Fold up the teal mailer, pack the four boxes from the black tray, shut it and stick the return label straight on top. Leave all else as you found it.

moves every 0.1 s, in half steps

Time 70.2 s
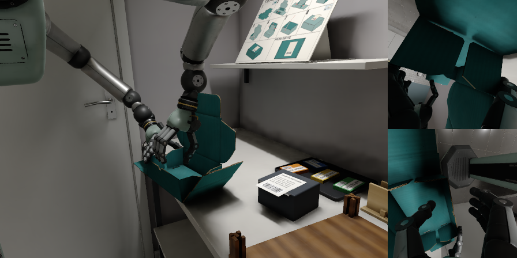C515 R482570426469594484418465455069t500456645i523542647m500543647r477542647e516469371 L474585470550557435565524572126t500595632i523406634m500406634r477406634e381490521

R532480461508532498500 Lt500496503i500502502m500501501r500501501
R531486464507532496500
R531488464509534495500 Li500503502
R531488464509534495500 Lm500501500
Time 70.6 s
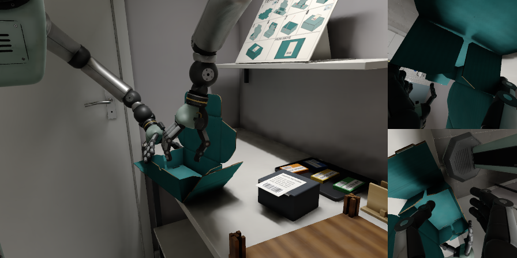C515 R489566418470595499408471476070t500456645i523543647m500543647r477542647e522467352 L474585470550557435565524572126t500593633i523406634m500406635r477407635e381490521

R531488462507534496500 Lt500498501i500503502
R531488464510534497500
R533488463510534497500 Lt500499501
R533488463509534495500
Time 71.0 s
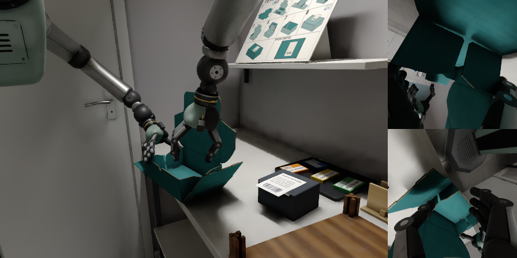C515 R496564411474596512403474499070t500456645i523543647m500543647r477542647e523468334 L474585470550557435565524572126t500593633i523406634m500407635r477407635e381490521

R531488464509534495500
R529488464507534496500 Lt500499501i500502501
R531490464508534498500
R532492466508534500500 Lt500499500r500500499
